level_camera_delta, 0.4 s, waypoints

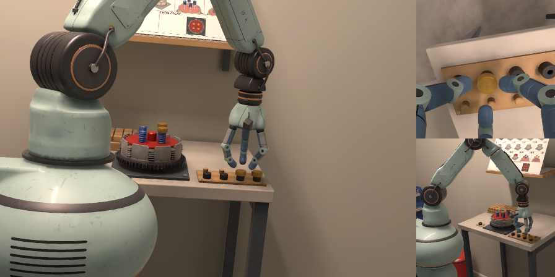R 122 377 1340, 0 100 0, -83 0 56, 35, tips 0 -26 146, 22 13 146, -22 13 146. Base. Camera 431, 2 24 97, 100 -9 0

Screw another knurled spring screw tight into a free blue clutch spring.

R497521499500500500501t500500500i500500500m500500500 B500500500
